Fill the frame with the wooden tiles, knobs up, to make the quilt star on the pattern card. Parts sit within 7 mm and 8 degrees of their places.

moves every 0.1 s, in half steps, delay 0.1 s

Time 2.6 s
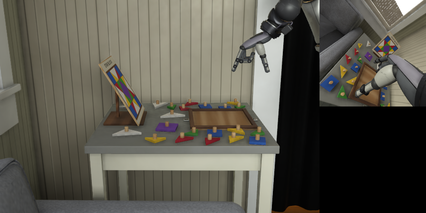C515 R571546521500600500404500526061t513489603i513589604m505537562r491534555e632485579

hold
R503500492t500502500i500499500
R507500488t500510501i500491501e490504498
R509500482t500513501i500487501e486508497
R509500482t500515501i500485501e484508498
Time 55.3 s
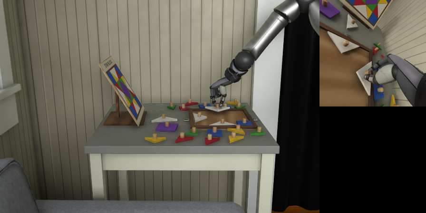C515 R557591587500600500418500557003t513528605i513549605m506538553r491536547e630494574

hold
R501500503500492500500
R502502505500486500500
R502506505500486500500
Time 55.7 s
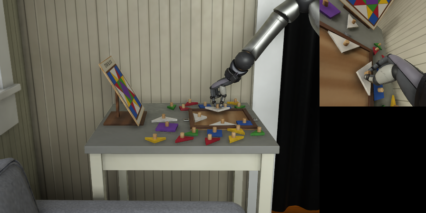C515 R557591587500600500417500556003t513528605i513549605m506538553r491536547e630494574

R501512503
R501516503
R500514504
R500510504t500509497
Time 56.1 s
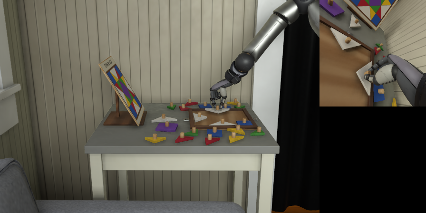C515 R557593588500600500414500552003t513528605i513549605m506538553r491536547e631496577

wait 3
Rt500507498i501494498
R500498500t500502499i500498499
Rt500499500i500501500
R500494500t500498500i500502500
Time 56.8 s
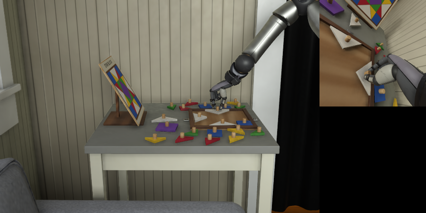C515 R557594588500600500414500552004t514527604i513549605m506538553r491536547e630497578

R500482500t500497500i500503500
R502468501500502500500t500496500i499504500
R512464515500514500500t499494500i499508500m500499504r500499504
R524468534500526500500r500498505
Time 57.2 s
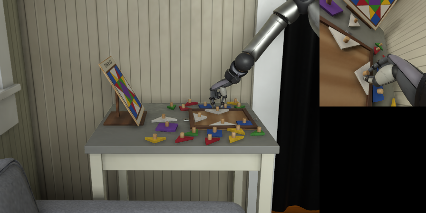C515 R557592589500600500415500552008t514524605i513552605m506538552r491536547e631495576

R540476560500538500500i500505500m500499507r500498506
R549484576500544500500t500499500r500499505
R546500571500544500500
R536514554502540501500m500500502
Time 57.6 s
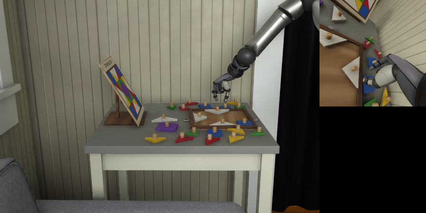C515 R564588599499600499427500569015t513520605i513559605m506536559r491534554e636492575

R521522529503528499500m500500502
R510520512
R503512503m500500502
hold
